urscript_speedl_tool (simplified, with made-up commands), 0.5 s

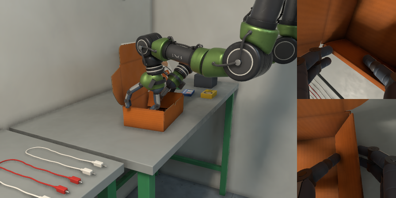R 51 342 1161, -51 83 23, 41 0 91, 27, tips 0 -19 144, 12 25 146, -12 25 146. L -42 311 957, -48 87 7, 87 49 -9, 55, tips 0 39 145, 12 -33 147, -12 -35 147. Base. Camera 387, 0 28 96, 100 1 0

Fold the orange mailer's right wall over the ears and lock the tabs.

right: speedl(in_tool([-0.004, 0.005, -0.004, 0.00, 0.00, 0.00]), a=5)
right: rq_move(237)
right: set_thumb([0.000, 0.011, -0.002])
right: set_index([0.000, -0.010, -0.001])
right: set_middle([0.000, -0.010, -0.002])
left: speedl(in_tool([-0.001, 0.008, 0.006, -0.04, 0.00, 0.01]), a=5)
left: rq_move(176)
left: set_thumb([0.000, -0.002, 0.002])
left: set_index([0.000, -0.005, 0.003])
left: set_middle([0.000, 0.000, 0.000])
set_base([0.000, 0.000, 0.000])
